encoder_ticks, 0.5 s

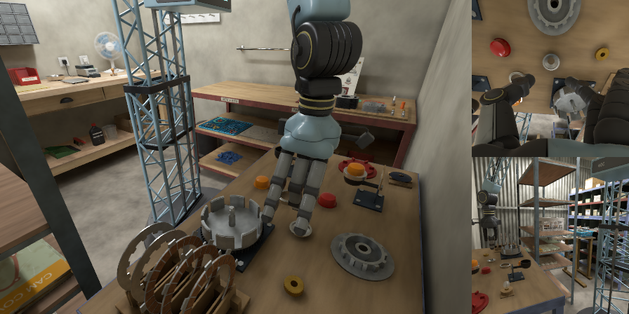R joints 39 75 -7 78 14 28 48, 597 -512 937, -1 0 -100, -20 -98 0, 58, tips 0 -42 176, 30 122 159, 0 40 178, -30 122 159. Torso joints 873. Camera 599 -951 1238, -29 84 -46, 95 32 -1
2493,2900,1969,2934,2208,2372,2595,58,0,-42,176,30,122,159,0,40,178,-30,122,159,873

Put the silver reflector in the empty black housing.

2497,2975,1987,2848,2167,2373,2515,58,0,-41,176,30,126,155,0,39,178,-30,126,155,873
